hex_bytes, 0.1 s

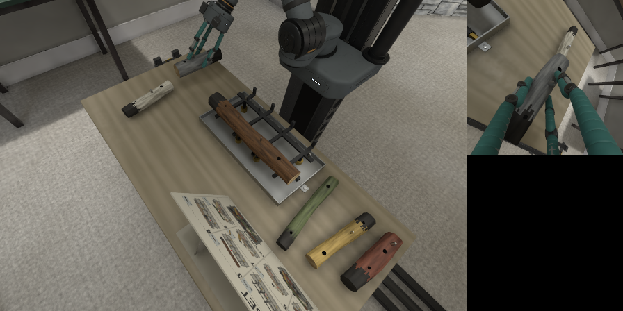R -124 600 798, -52 77 -36, -64 -63 -44, 58. Base. Camera 714, 3 86 51, 100 -4 0

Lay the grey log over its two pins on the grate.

8548387EC8028137ECDB6800800800
